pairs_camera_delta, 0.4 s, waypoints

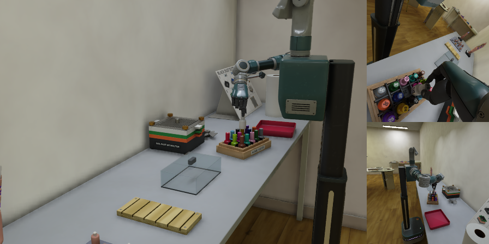R 280 -41 1707, 1 96 27, -14 27 -95, 6, tips 15 31 124, 16 60 125, 6 45 63, -11 43 56, -22 42 51. Base. Camera 1488, -2 -96 -27

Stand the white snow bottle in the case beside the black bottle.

position x=+11 y=+40 z=+7 rotation rx=-0.2 ry=-1.2 rz=-0.1 grip=-6 thumb thumb_x=+1 thumb_y=+15 thumb_z=-5 index index_x=+2 index_y=-14 index_z=-5 middle middle_x=+0 middle_y=+0 middle_z=+0 ring ring_x=+0 ring_y=+0 ring_z=+0 little little_x=+1 little_y=-1 little_z=+0 | base forward=+0 left=+0 turn_left=+0.0
